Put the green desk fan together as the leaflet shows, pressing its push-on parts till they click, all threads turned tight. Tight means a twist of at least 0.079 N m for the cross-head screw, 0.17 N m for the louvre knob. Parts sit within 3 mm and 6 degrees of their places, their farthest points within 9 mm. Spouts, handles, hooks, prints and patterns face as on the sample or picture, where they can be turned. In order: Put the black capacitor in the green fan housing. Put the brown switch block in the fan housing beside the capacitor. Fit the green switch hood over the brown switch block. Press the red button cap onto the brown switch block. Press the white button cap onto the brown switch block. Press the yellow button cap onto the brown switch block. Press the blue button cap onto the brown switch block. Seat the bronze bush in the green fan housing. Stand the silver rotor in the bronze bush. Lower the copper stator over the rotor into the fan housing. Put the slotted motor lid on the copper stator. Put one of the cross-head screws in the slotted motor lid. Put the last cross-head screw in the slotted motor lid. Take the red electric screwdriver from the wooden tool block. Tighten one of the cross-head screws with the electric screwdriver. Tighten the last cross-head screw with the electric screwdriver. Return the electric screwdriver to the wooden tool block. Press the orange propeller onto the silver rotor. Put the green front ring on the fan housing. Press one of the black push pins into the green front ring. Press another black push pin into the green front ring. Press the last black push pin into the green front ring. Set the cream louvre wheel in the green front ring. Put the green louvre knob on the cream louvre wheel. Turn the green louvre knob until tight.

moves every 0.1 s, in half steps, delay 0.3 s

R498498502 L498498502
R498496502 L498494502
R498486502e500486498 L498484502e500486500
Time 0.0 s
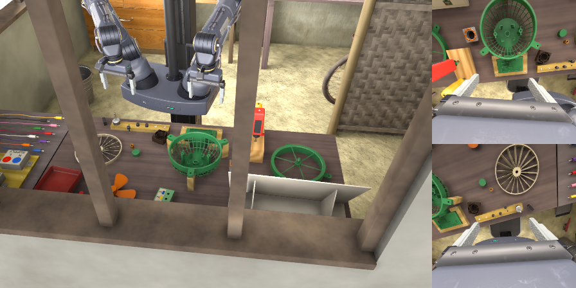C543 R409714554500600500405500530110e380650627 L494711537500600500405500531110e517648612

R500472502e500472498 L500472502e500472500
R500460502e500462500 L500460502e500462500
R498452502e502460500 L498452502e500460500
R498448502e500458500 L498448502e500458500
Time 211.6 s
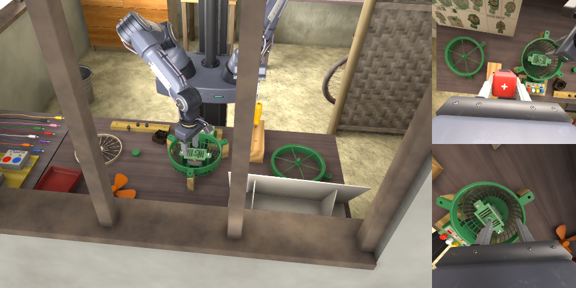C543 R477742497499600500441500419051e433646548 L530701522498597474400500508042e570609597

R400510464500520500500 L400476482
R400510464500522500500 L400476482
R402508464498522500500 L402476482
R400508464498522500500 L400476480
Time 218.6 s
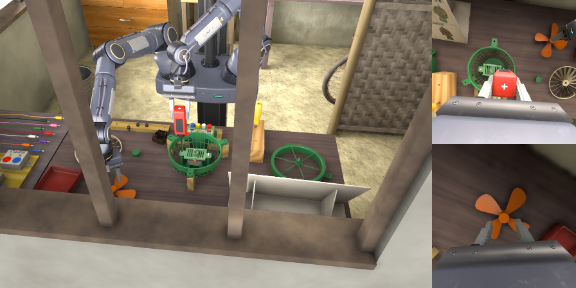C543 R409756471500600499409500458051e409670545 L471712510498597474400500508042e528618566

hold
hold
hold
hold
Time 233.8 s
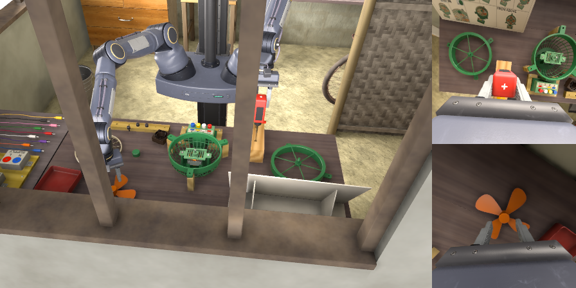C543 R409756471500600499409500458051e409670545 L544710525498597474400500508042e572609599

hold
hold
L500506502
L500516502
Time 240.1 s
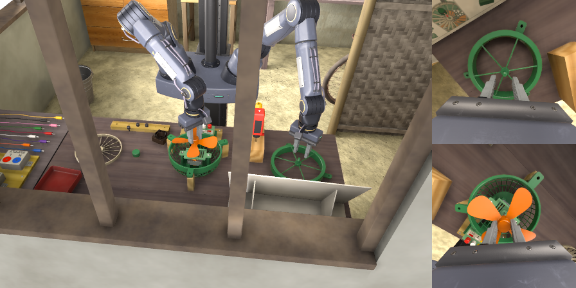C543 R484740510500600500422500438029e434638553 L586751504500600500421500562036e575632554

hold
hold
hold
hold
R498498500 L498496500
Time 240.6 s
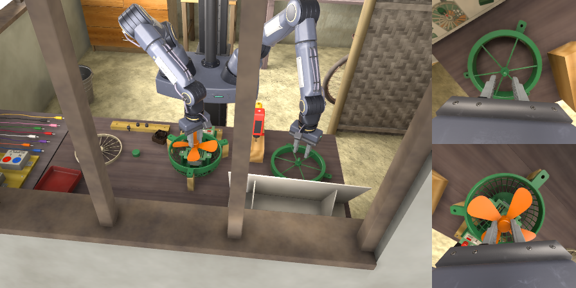C543 R484744509500600500422500438029e434640551 L586751504500600500421500562036e575632554

R496498501
R497498503
hold
hold
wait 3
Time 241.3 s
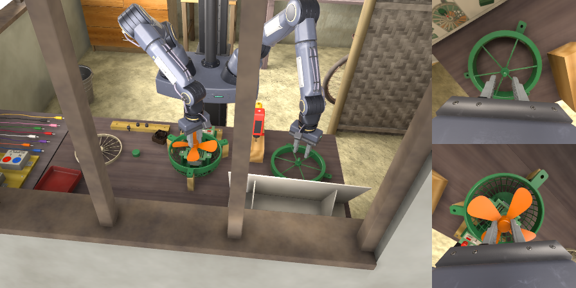C543 R484743509500600500422500438029e434640551 L586751504500600500421500562036e575632554

R500500502
R500504500
R500508500
R498508500
R498508502
R498510502
R498510502
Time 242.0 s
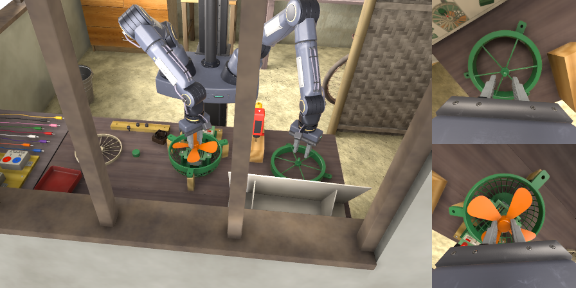C543 R484745509500600500422500438029e435641551 L586751504500600500421500562036e575632554

R498510502
R498510502
R498510502
R498508502
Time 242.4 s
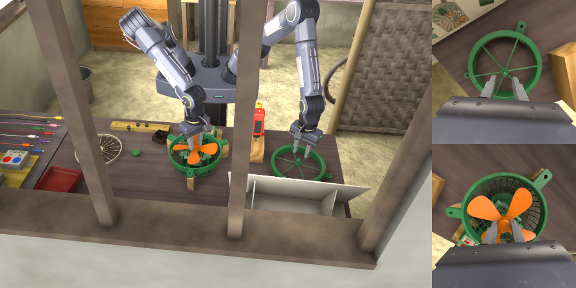C543 R484747509500600500422500438029e435642550 L586751504500600500421500562036e575632554

R498508502
R498512502
R498516502
R498520502
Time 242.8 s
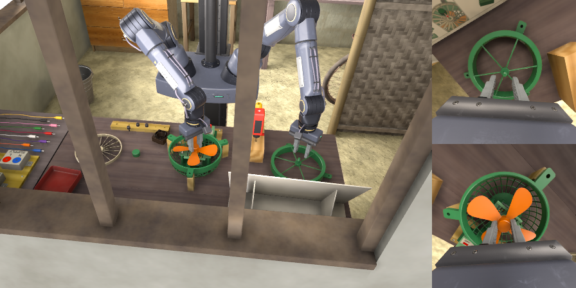C543 R484749509500600500422500438029e436643549 L586751504500600500421500562036e575632554

R498526502
R497528503
R495530505
hold
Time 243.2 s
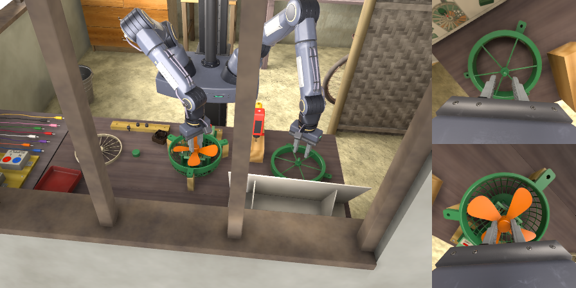C543 R484749509500600499422499438029e436643549 L586751504500600500421500562036e575632553

hold
hold
R495512505 L498510502
R495500505 L497522505
R497498505 L497534505
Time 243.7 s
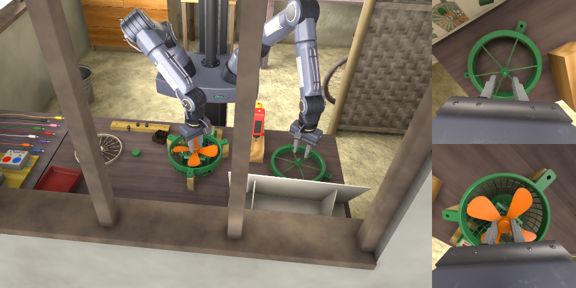C543 R484750509500600499422500438029e436644548 L586751504500600500421500562036e575632553

L499540504
L499536504
R497498505 L498528502
L498514502
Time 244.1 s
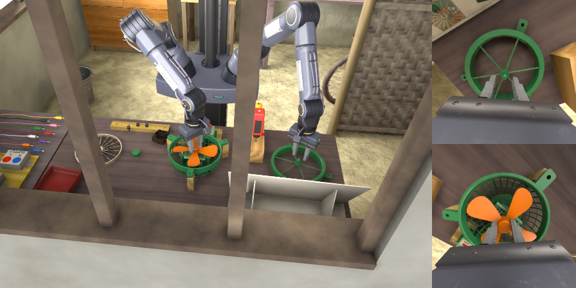C543 R484750509500600500422500438029e436643549 L585756504500600500422500562036e576634551

hold
hold
R498498502500500500510 L498498502500500500464
hold
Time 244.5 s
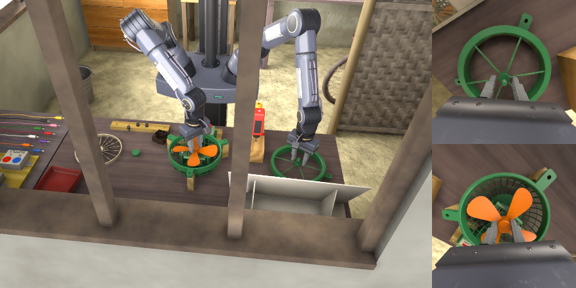C543 R484750509500600499422500438029e436643549 L586762505500600500421500562036e576638548

hold
hold
hold
hold
hold
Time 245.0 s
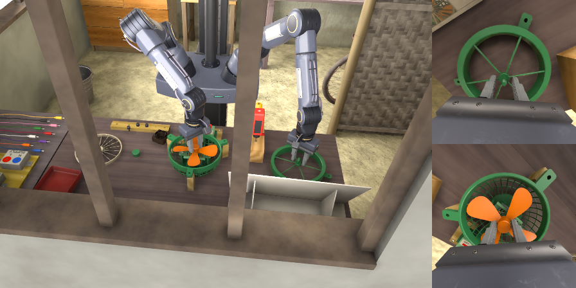C543 R484750509500600499422500438038e436643549 L586762505500600500421500562033e576638548

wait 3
R498490502 L498490500
R498478502 L498482500
R498464502 L498470502
R497456505 L498458502
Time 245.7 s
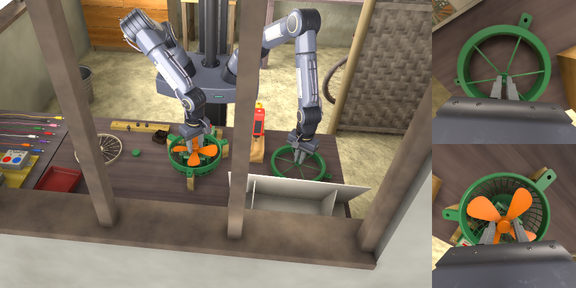C543 R484750509500600500422500438039e436643549 L585762505500600500422500562009e576638548

R487460515500498500500 L498440500
R473474528502496500495 L498426502
R451488547502494500500e457478528 L498408502
R434498563500490500500e446474536 L498396502
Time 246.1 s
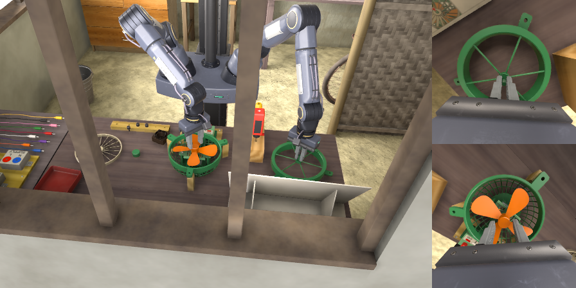C543 R484743509500600499422500438039e435639552 L586757505500600500421500562009e576635551

R424504573500490500500e444470545 L498388502
R424508577500490500500e449472548 L496390501
R422512578500490500500 L492390500500498500500
R420514576500488500500 L483392496500496500500
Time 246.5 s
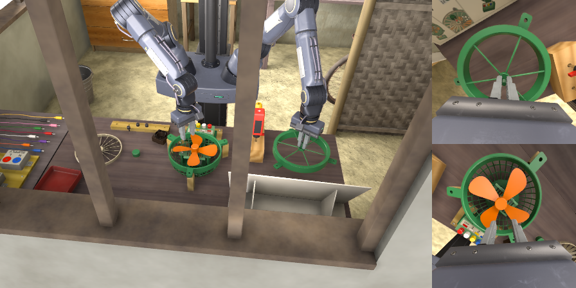C543 R474740518500600500425500434034e426634558 L585738505500600500422500562009e574625561

R419516579500488500500 L470396492500494500500
R422516576500490500500 L455406489500490500500
R424516575500490500500 L435422483498486500500
R422516576500490502500 L420436478498482500500
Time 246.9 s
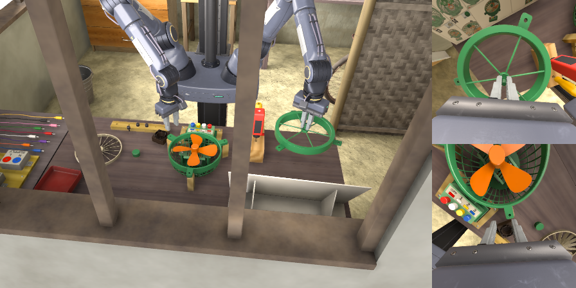C543 R458742535500600500430500428034e415627570 L584715504500600500421500561009e572617572

R424520575500490502500 L407460475500480500500
R428524573502490500500 L398480473500478500500
R443526557502492500500 L395494475500478500500
R459528539500494500500 L393498480500476500500
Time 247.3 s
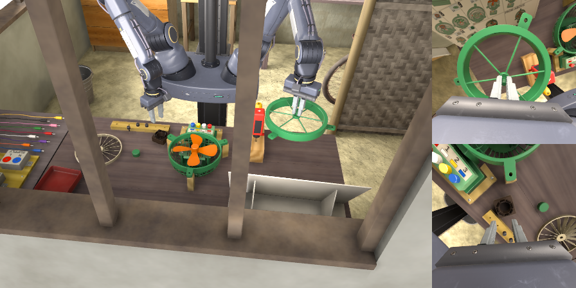C543 R441746551500600499436500423034e408623581 L571698501500600500415500552009e568614575

R480526521 L397502489500476502500e452504475
R495524507 L397502495498476502500
R500514502500500502500 L395500504498476500500
L395500514500478500500
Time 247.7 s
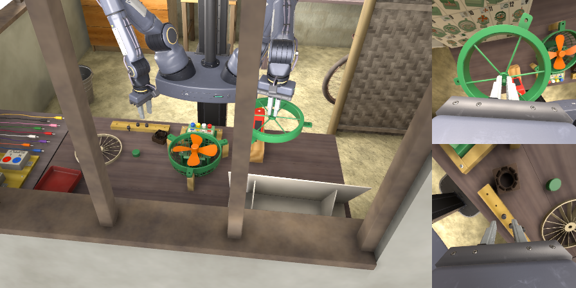C543 R428752563501600500441500419034e403623587 L548696495501600500407501536009e560615569

L394500522500476500500
L396500528500476502500
L401504535500478502500
L404512539500478500500
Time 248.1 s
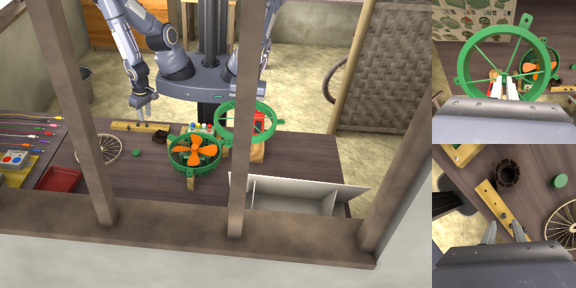C543 R428755564500600500441500419034e403625584 L525697495500600500402500519009e550615566

L408526538498478500500
L418544536500480500500
L431566531500484502500
L448582523500488502500
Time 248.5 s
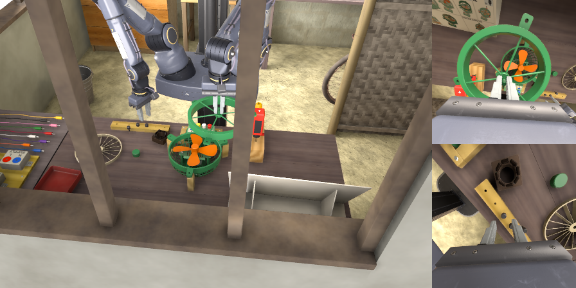C543 R428755564500600500441500419034e403625584 L503698502500600500400500501009e539615567

L463594516500492500500
L476600511500494500500
L491594506
L499580504
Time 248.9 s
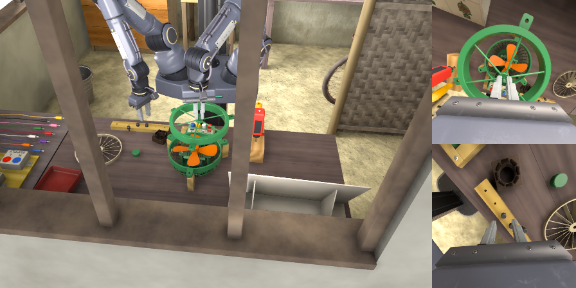C543 R428755564500600500441500419034e403625583 L487712508500600500401500488009e529618565

L503558503
L502534502
L502512502
hold
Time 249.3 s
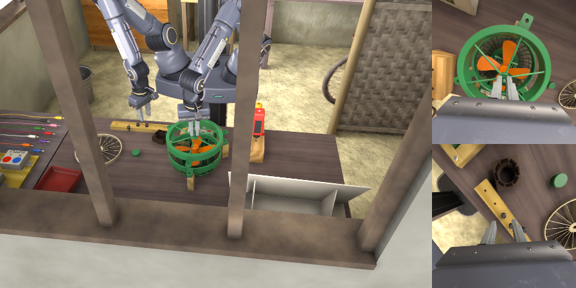C543 R428755564500600500441500419034e403625584 L484733509500600500401500486009e521625558

hold
hold
hold
R504500501 L504498501
hold
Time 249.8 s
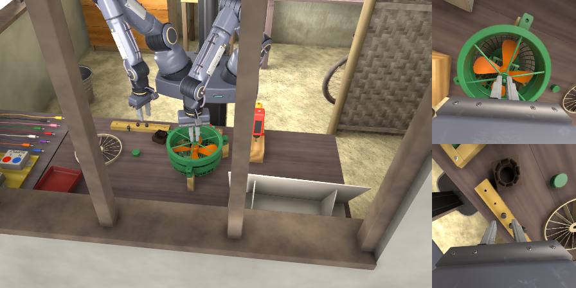C543 R428755564500600500441500419034e403625584 L484738509500600500401500486009e520627556

L504496501
R503498503
hold
hold
hold
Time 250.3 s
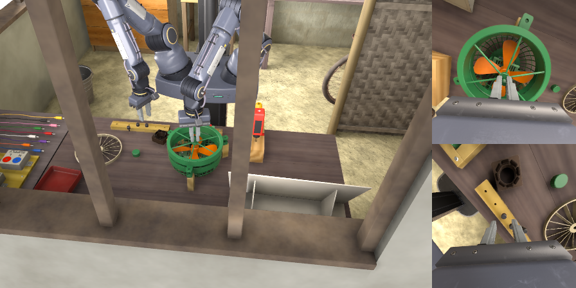C543 R428755564500600500441500419034e404625583 L484738509500600500401500486009e520627556

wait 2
L502500502
L501502504
L501504504
L499504504
L500506502500498500500
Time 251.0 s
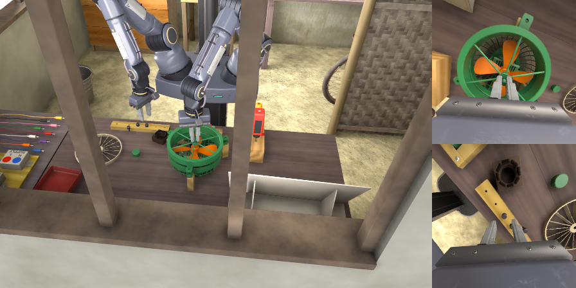C543 R428755564500600500441500419034e404625583 L484738509500600500401500486009e520627556

L500506502
L502506502
L502506502
L502506502
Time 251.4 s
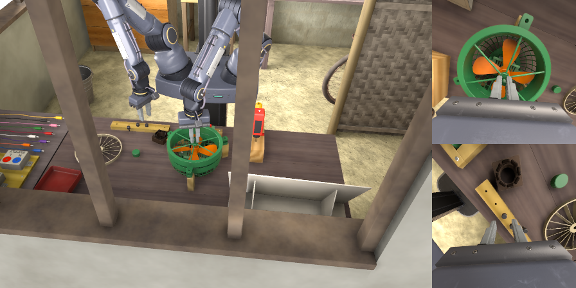C543 R428755564500600500441500419034e404625583 L484740510500600500401500485009e519628556

L500506502
L500506502
L503506503
R502500500 L503508503
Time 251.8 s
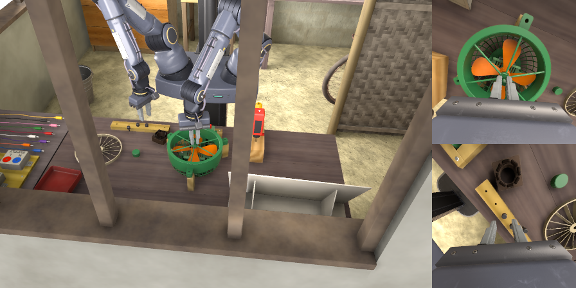C543 R428755564500600500441500419034e404625583 L484742510500600500401500485009e518629555

hold
R500498502 L502498502
hold
hold
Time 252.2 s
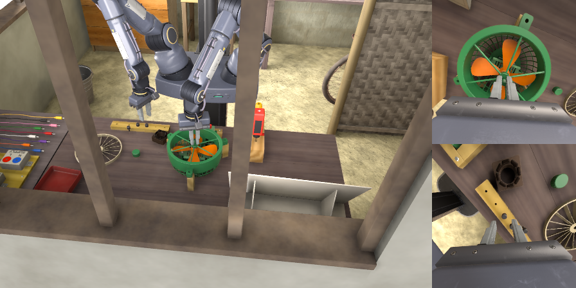C543 R428755564500600500441500419034e404625583 L484742510500600500401500485009e518629555

hold
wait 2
R502510502 L501498504
R504524499
R504536499
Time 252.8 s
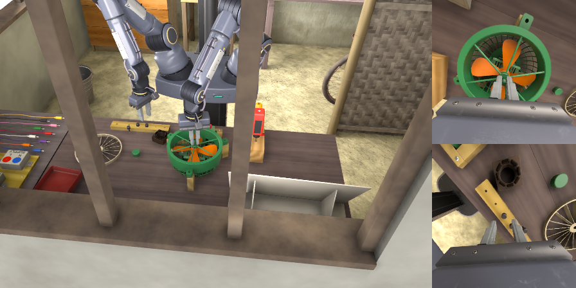C543 R428755564500600500441500419034e404625583 L484742509500600500401500485009e518629555

R502542500
R500538502
R502528502
R502514502
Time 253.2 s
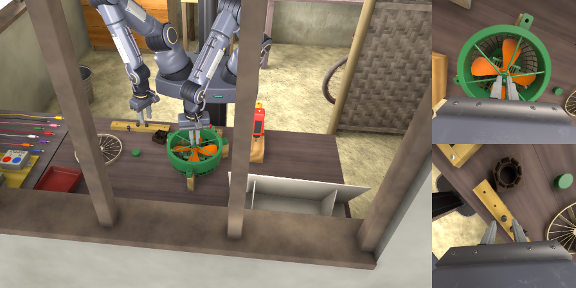C543 R428760563500600500441500419034e404628577 L484742510500600500401500485009e518629555

hold
hold
R500498502500500500467 L502498502498500500511
hold
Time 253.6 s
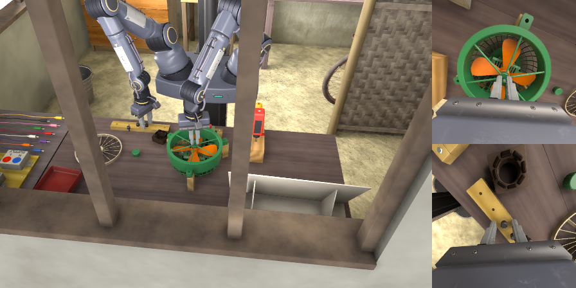C543 R428767563500600500441500419034e404634570 L484742510500600500401500485009e518629555

L502498502500500500500
hold
hold
hold
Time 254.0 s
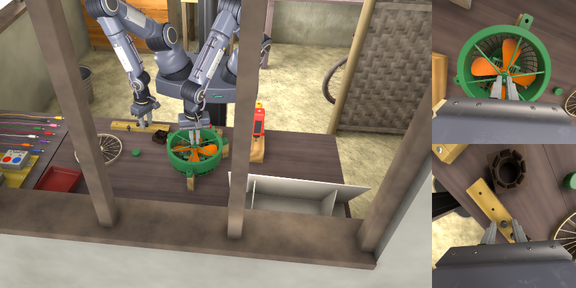C543 R428766563500600500441500419034e404634571 L484742510500600500401500485009e518629555

hold
hold
R502486502 L502488502
R502468502 L502474502
R502446502 L502454502
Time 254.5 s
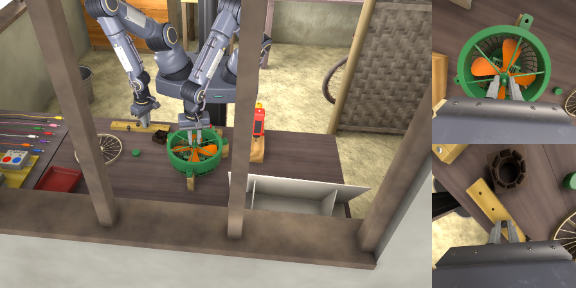C543 R428766563500600500441500419014e404634571 L484742510500600500401500485020e518629555

R504434499 L504444501
R512448489500506500500 L514456497
R520468471500512500500 L528476488
R534474448500518500500 L550496475
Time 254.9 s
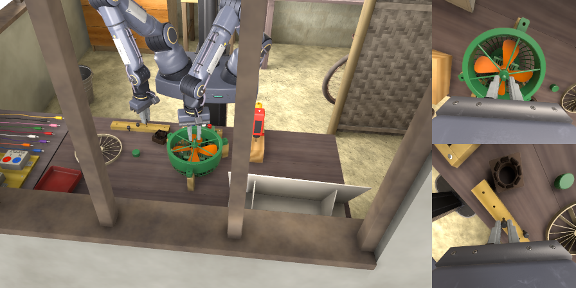C543 R428758563500600500441500419014e405628577 L484735510500600500401500485020e520627557

R545466431500526500500 L571506467
R551460422500530500500 L584512462
R552458419500530500500 L590518460
R554458417500530500500 L589522459
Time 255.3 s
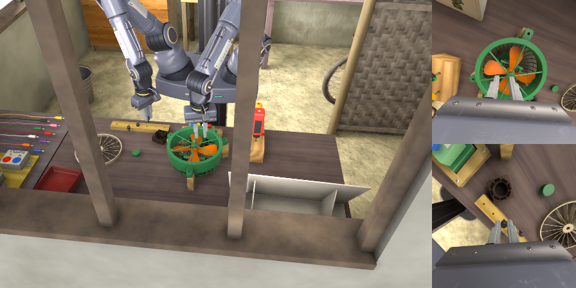C543 R433750555500600500433500426014e407623583 L491731506500600500401500485020e525624558

R552458417498530500500 L587522457
R552458417498530500500 L587522459
R550458420500530500500 L587524459
R550458418500530500500 L587526459
